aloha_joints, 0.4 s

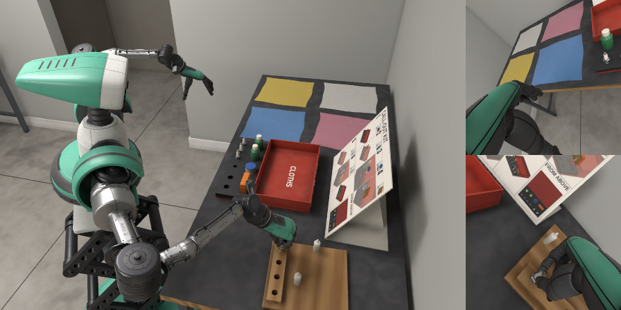R joints 78 88 -79 119 55 -60 57, 486 -382 55, -1 0 -100, 96 -28 -1, 0, tips 13 39 123, 16 55 125, 6 44 67, -10 40 59, -21 40 54. L joints 53 108 -34 130 89 -59 33, 420 357 190, 0 0 -100, -100 1 0, 96, tips 15 12 123, 21 -106 124, 4 -106 125, -13 -107 122, -28 -104 102. Torso joints 233. Base. Camera 174 -1024 975, 21 75 -63, 95 -31 -5
[0.926, 1.883, -0.598, 2.264, 1.547, -1.033, 0.575, 1.00, 0.015, 0.012, 0.123, 0.021, -0.106, 0.124, 0.004, -0.106, 0.125, -0.013, -0.107, 0.122, -0.028, -0.104, 0.102, 1.366, 1.532, -1.372, 2.076, 0.957, -1.051, 1.002, 0.00, 0.013, 0.039, 0.123, 0.016, 0.055, 0.125, 0.006, 0.044, 0.067, -0.010, 0.040, 0.059, -0.021, 0.040, 0.054, 0.233, 0.000, 0.000, 0.000]

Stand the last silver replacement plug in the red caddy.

[0.927, 1.885, -0.599, 2.264, 1.548, -1.032, 0.575, 1.00, 0.015, 0.012, 0.123, 0.021, -0.106, 0.124, 0.004, -0.106, 0.125, -0.013, -0.107, 0.122, -0.028, -0.104, 0.102, 1.383, 1.540, -1.348, 2.085, 0.989, -1.081, 0.980, 0.00, 0.020, 0.069, 0.108, 0.023, 0.024, 0.108, 0.006, 0.044, 0.064, -0.010, 0.042, 0.056, -0.021, 0.041, 0.052, 0.233, 0.000, 0.000, 0.000]
